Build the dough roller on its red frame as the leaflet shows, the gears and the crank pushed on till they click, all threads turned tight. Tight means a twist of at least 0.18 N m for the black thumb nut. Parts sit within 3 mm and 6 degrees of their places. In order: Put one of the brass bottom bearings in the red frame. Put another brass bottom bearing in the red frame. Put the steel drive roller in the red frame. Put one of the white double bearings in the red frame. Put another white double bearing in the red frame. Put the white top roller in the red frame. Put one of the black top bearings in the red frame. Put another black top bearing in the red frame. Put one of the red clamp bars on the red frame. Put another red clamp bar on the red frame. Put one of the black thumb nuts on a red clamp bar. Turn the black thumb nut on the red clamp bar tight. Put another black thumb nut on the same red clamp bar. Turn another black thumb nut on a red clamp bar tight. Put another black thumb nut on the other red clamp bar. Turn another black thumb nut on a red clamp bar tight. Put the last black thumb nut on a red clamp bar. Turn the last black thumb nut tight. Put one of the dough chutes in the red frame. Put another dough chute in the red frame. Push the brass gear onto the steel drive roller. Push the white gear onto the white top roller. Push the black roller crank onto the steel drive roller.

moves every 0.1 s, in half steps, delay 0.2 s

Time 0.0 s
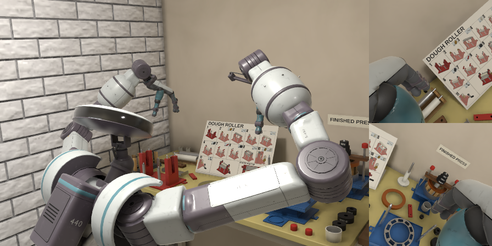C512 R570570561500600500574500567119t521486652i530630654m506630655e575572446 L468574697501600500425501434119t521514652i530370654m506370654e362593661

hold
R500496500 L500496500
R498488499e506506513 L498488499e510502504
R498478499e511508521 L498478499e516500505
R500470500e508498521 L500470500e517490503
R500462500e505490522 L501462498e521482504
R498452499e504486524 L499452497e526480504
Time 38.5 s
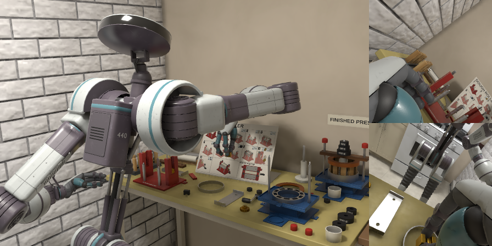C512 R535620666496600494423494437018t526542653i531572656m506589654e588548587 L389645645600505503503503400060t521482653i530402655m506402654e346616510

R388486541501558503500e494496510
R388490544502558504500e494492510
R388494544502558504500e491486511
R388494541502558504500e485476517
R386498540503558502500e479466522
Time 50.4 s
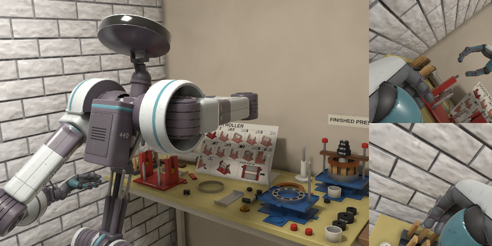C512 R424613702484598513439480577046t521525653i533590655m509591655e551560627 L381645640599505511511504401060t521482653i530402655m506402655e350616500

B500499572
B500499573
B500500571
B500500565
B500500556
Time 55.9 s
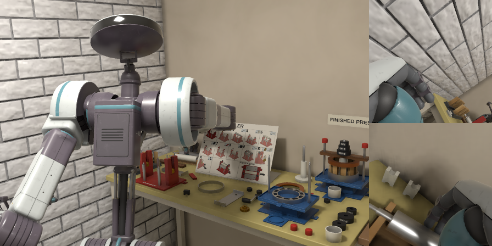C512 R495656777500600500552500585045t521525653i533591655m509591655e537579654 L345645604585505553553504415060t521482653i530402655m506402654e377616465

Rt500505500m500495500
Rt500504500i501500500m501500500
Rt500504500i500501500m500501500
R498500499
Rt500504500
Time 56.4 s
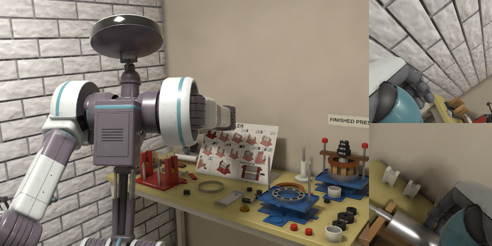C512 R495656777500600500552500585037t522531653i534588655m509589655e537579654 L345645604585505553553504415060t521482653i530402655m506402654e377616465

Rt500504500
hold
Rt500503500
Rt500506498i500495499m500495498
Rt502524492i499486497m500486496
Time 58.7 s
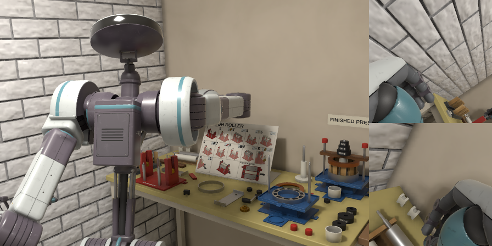C512 R493625772501600501513499599009t521547652i534578654m509576654e554564649 L345645603585505553553504415060t521482653i530402655m506402654e377616465

Rt500505500i500495500m500495500
Ri500495500m500495500
R501502498500502500500t500494500i500499500m500501500
R502518504500510500500t500490500i500504500m500506500
R505536510500520500500t500487500i500508500m500510500
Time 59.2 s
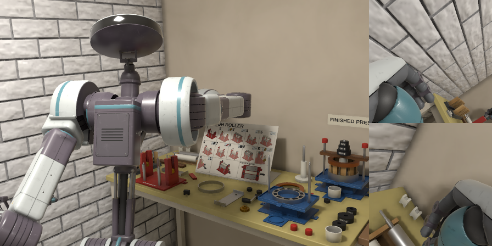C512 R493626772500600500513500599000t521551653i534571655m509569654e554564650 L345645604585505553553504415060t521482653i530402655m506402654e376616465

R507552516500534500500t500488500i500510500m500511500
R507558519500544500500t500488500i500511500m500511500
R508566517501546498500t500488500i500511500m500511500e445526520
R508562514501538498500t500490500i500509500m500509500
R505546508501520498500m500505500
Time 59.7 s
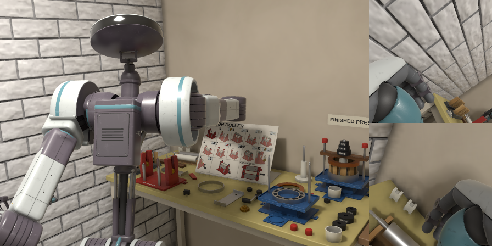C512 R494638775499600499540501592030t521533653i534584655m509584654e544570653 L345645604585505553553503415060t521482653i530402655m506402654e377616465

R502530504501506498500
hold
hold
hold
hold
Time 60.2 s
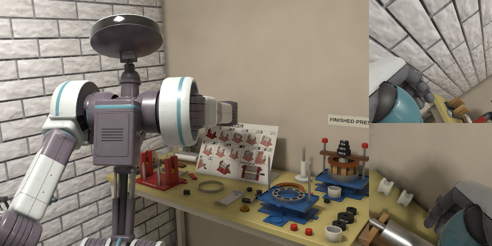C512 R496647777500600500552500585045t521525653i534591655m509591654e540574655 L345645604585505553553504415060t521482653i530402655m506402654e376616465

R498516499
R498530499
R497542501
R497542501
R498534499
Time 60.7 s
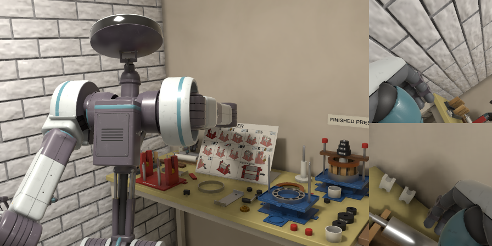C512 R495652777500600500552500585045t521525653i534591655m509591654e538577654 L345645604585505553553504415060t521482653i530402655m506402655e376616465

R500522500e496504500
hold
hold
hold
Rt501500500
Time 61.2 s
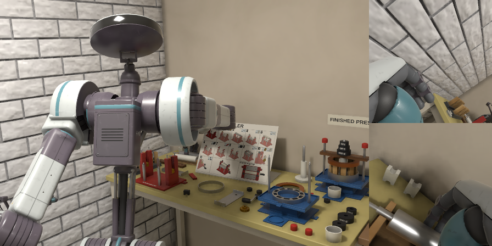C512 R495657777500600500552500586045t521525653i534591655m509591654e537579654 L345645604585505553553504415060t521482653i530402655m506402654e376616465

hold
Rt501502500
Rt500505500i500496500m500496500
Ri500495500m500495500
Rt500505500i500495500m500495500
Rt500504500i500499500m500501500
Rt500504500i500501500m500501500
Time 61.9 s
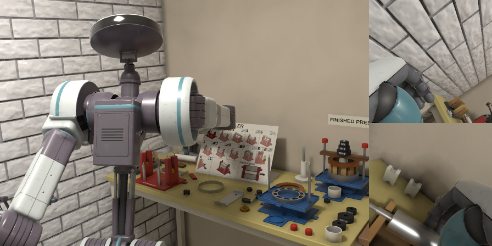C512 R495657777500600500552500585036t522531653i534587655m509587655e537579654 L345645604585505553553504415060t521482653i530402655m506402655e376616465

Rt500504500
Rt500508498i499494499m500495499
Rt502524492i498484496m499486495
Rt504539484i497477493m499479492
R500500500t505542481i497476492m499478491
Rt505542481i498476492
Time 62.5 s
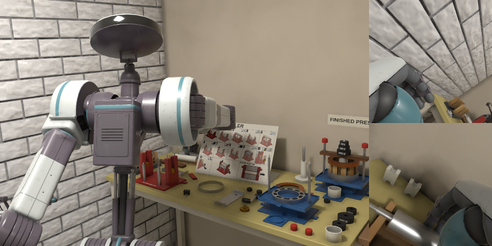C512 R495657777500600500552500585030t522536653i533586654m509586654e537579654 L345645604585505553553503415060t521482653i530402655m506402655e377616465

hold
hold
hold
R500478500
R500452500500498500500
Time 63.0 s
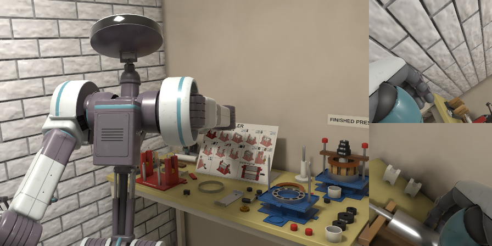C512 R495658777500600500552500585029t522537652i534586654m509586654e537579654 L345645604585505553553504415060t521482653i530402655m506402654e376616465

R500410500500484500500
R497380493500468500500e553442490
R492374479499452502500e571436480
R484384464499436502500e579446471
R478408449499428502500e579462464
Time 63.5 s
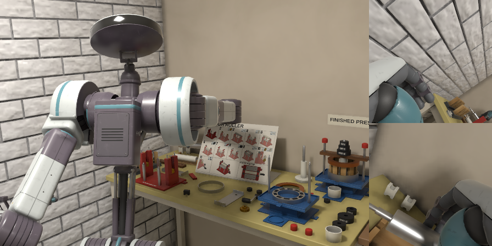C512 R494635775500600500532500595029t522537652i534585654m509586654e548568652 L345645604585505553553504415060t521482653i530402655m506402654e377616465

R472426438499428502500e571472462
R469444432499428502500e560484464
R467456428497426501500e551492468
R466468425497426501500e540500473
R466474425499426502500e530506478
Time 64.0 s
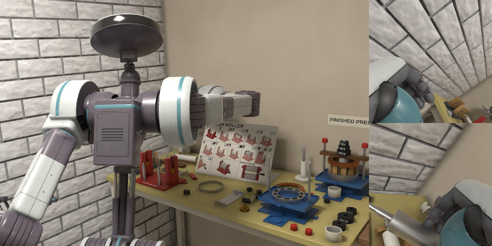C512 R487617759501600500466500594029t522537652i534585654m509586654e566561643 L345645604585505553553503415060t521482653i530402655m506402655e376616465

R465480427498426503500e519512484
R465486427496428502500e507518493
R465492427497428501500e499522497
R465490427497426501500e492518502
R465494424497426501500e486518508
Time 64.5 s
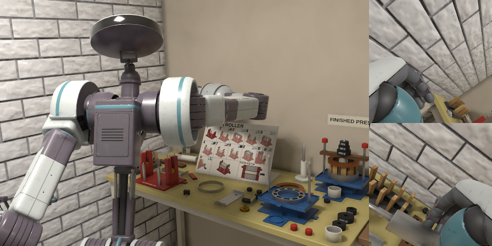C512 R478613739501600501414500551029t522537652i534585654m509586654e570565639 L345645604585505553553504415060t521482653i530402655m506402654e377616465

R463496423497428501500e481516512
R463498423497428501500e474514515
R461496419497426501500e470512519
R458498415496426500500e468508520
R457500410497428498500e467508522
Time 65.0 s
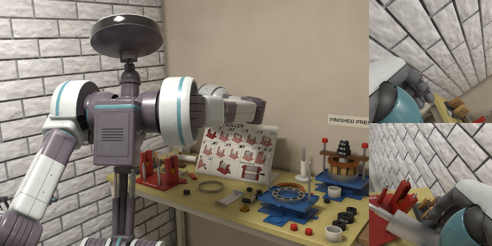C512 R469612718500600502401500486029t522537652i534585654m509586654e566569641 L345645604585505553553504415060t521482653i530402655m506402655e376616465

R453496401498428499500e468506520
R452498395497430501500e468506518
R454516403496444500500t506542481m498478491e473514514
R463532423497462498500e479522508
R479540454498480499500e489526503
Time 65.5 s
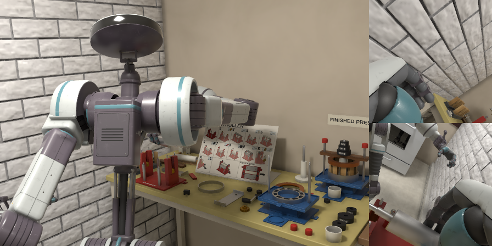C512 R457614693500600501428501430029t522537652i534585654m509586654e559571645 L345645604585505553553504415060t521482653i530402655m506402654e376616465

R493532484e496516500
R499518497e498510499
R500504500497500501500e497502501
hold
hold
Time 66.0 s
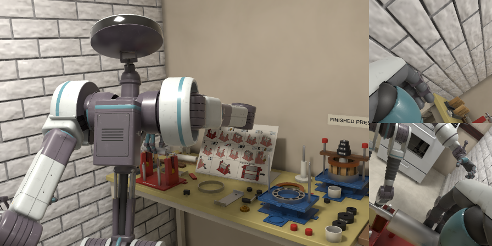C512 R454621687500600500435501424029t522537652i534585654m509586654e557576646 L345645604585505553553504415060t521482653i530402655m506402654e377616465

hold
hold
R502496501
R503498502502500501500
R506504501
R508510503502502504500
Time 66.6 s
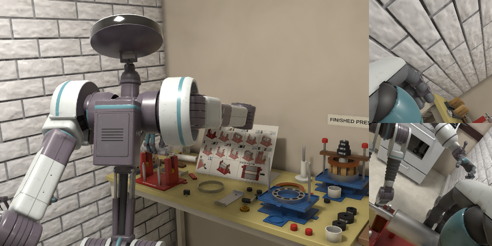C512 R454622687500600500435500424029t522537652i534585654m509586654e557576645 L345645604585505553553503415060t521482653i530402655m506402654e377616465

R506518501
R503524499
R500530500
R498532499
R498534499
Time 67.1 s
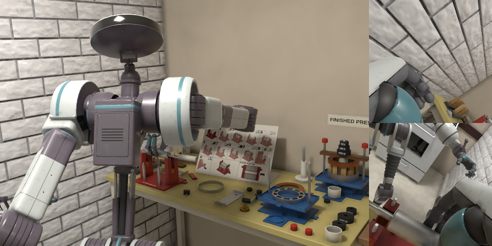C512 R456627687499600501434500425029t522537652i534585654m509586654e558580644 L345645604585505553553504415060t521482653i530402655m506402655e377616465

R500532500e497510498
R500532500e498508499
R501530498e498512496
R501528498e498514496
R500516500e498508499
